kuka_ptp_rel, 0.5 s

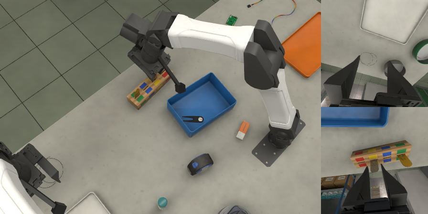R joints 20 31 75 59 94 17, 466 -155 75, 27 2 -96, -4 100 1, 34. L joints -1 24 72 83 88 2, 398 297 134, 2 -4 -100, -6 100 -4, 75. Camera 123 165 922, 28 -28 -92, -71 -71 0

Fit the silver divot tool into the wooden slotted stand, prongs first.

R: PTP_REL {A1 0.06, A2 0.32, A3 -10.36, A4 9.64, A5 0.00, A6 0.00}
R: GRIP(73.9)
